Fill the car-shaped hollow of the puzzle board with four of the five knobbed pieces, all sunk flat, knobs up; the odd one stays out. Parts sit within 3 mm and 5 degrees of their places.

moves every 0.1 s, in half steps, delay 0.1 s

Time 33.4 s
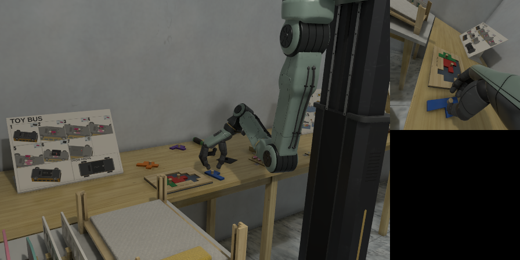C515 R525629599500600500400500494026t519533648i531579650m508578650r487548580e578593526

R498510502t500502500i500498500m500498500
R498518504i499500500m500499500
R500520502t500506499i499498500m500497499r500500498
R500518500t500502500i500498500m500497500r500500499
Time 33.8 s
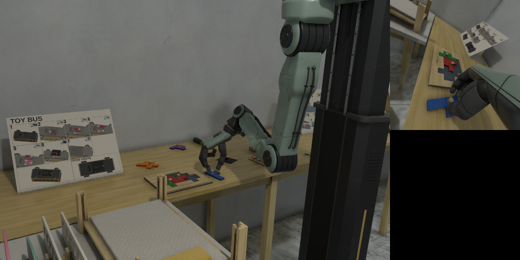C515 R525631599500600500400500494024t520535648i531578650m508577650r487548580e578593526

R500514500t500503500i500496500m500495500r500500501
R500508500i500496500m500496500r500500501
R500504500t500503500i500496500m500495500
R500502500t500503500i500496500m500495500
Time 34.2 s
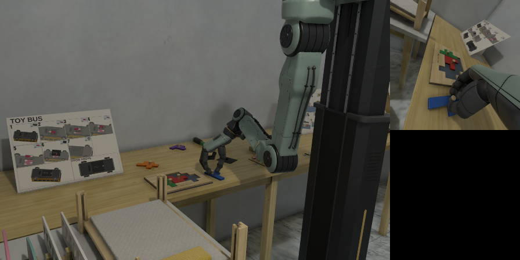C515 R525634600500600500400500494016t520538648i530574650m508572650r487548580e578593526

R500502500t500503500i500496500m500495500
Rt500503500i500496500m500495500
Rt500503500i500496500m500495500
Rt500501500i500500499m500500499
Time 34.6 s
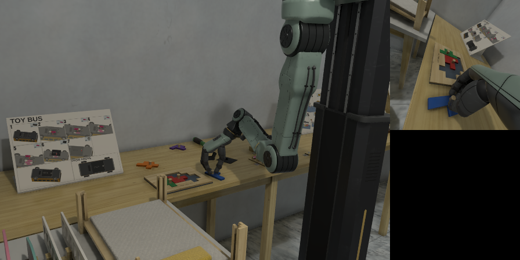C515 R525634600500600500400500494008t520541648i531570650m508567650r487548580e578593525

Rt500504498i500499499m500499498r500500498
R500502500t501509497i499497499m500498498r500500496
R500504500i499496499m500496498
R500506498i499495498r500500496
